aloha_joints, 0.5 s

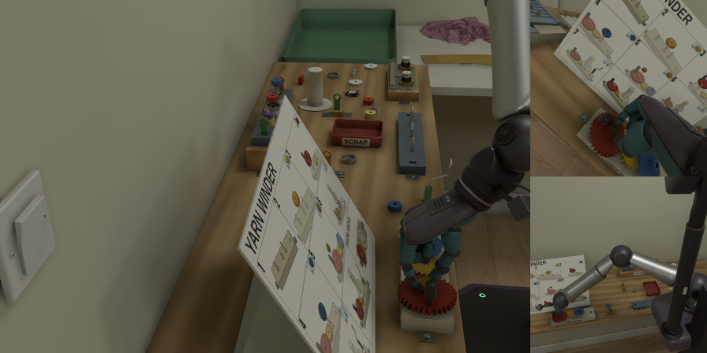R joints -63 74 25 58 103 -56 -72, 322 621 56, 0 0 -100, 99 17 1, 5, tips 6 33 123, 17 62 125, 7 45 70, -10 42 62, -22 40 57. Torso joints 810. Base. Camera 406 1445 673, 15 -86 -48, -99 -16 -3
[-1.106, 1.296, 0.445, 1.008, 1.803, -0.986, -1.261, 0.05, 0.006, 0.033, 0.123, 0.017, 0.062, 0.125, 0.007, 0.045, 0.070, -0.010, 0.042, 0.062, -0.022, 0.040, 0.057, 0.810, 0.000, 0.000, 0.000]

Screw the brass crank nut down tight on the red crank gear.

[-1.110, 1.297, 0.448, 1.000, 1.806, -0.987, -1.264, 0.18, 0.014, 0.024, 0.123, 0.015, 0.070, 0.125, 0.007, 0.044, 0.070, -0.010, 0.042, 0.062, -0.021, 0.041, 0.057, 0.810, 0.000, 0.000, 0.001]
